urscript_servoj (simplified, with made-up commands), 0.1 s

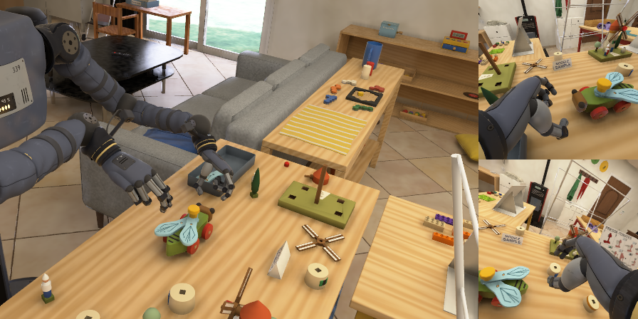R joints 82 28 -96 123 22 -98 118, 527 -42 194, 40 16 -90, 88 -34 33, 48, tips 15 15 124, 24 78 126, 6 78 125, -10 40 66, -22 39 60. L joints 15 40 -16 97 68 -50 14, 564 223 61, 5 -59 -81, -99 9 -12, 38, tips 15 -10 114, 15 -83 115, 6 -43 74, -10 -41 65, -22 -39 59. Torso joints 700. Camera 912 -781 781, -24 84 -49, 94 33 11
right: servoj([1.4315, 0.4865, -1.6687, 2.1532, 0.3786, -1.7028, 2.0626])
right: rq_move(128)
right: set_thumb([0.015, 0.015, 0.124])
right: set_index([0.024, 0.078, 0.126])
right: set_middle([0.006, 0.078, 0.125])
right: set_ring([-0.010, 0.040, 0.066])
right: set_little([-0.022, 0.039, 0.060])
left: servoj([0.2624, 0.7014, -0.2717, 1.6915, 1.1830, -0.8694, 0.2431])
left: rq_move(153)
left: set_thumb([0.015, -0.010, 0.114])
left: set_index([0.015, -0.083, 0.115])
left: set_middle([0.006, -0.043, 0.074])
left: set_ring([-0.010, -0.041, 0.065])
left: set_little([-0.022, -0.039, 0.059])
set_torso([0.700])

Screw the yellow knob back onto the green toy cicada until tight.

right: servoj([1.4327, 0.4846, -1.6661, 2.1510, 0.3827, -1.7043, 2.0609])
right: rq_move(129)
right: set_thumb([0.015, 0.016, 0.124])
right: set_little([-0.021, 0.040, 0.059])
left: servoj([0.2324, 0.7454, -0.2680, 1.7972, 1.0043, -0.8615, 0.3261])
left: rq_move(152)
left: set_thumb([0.015, -0.010, 0.115])
left: set_ring([-0.010, -0.041, 0.066])
left: set_little([-0.021, -0.039, 0.058])
